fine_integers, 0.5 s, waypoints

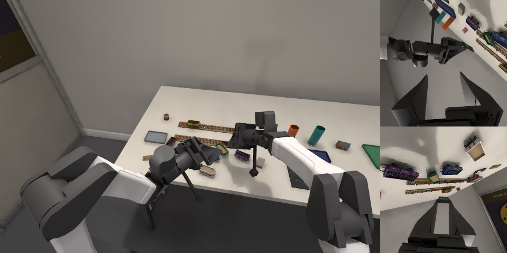R 616 4 119, 53 63 -57, -52 77 37, 26. L 470 64 208, 86 -51 2, 34 55 -76, 75. Camera 35 23 714, 72 20 -66, 27 -96 0
61646,436,11920,-4608,22296,7383,2595,47039,6424,20823,-2776,16320,-10931,7487

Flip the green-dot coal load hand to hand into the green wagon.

66031,597,8336,-9528,19051,3159,2194,47039,6417,20801,-2775,16322,-10931,7436
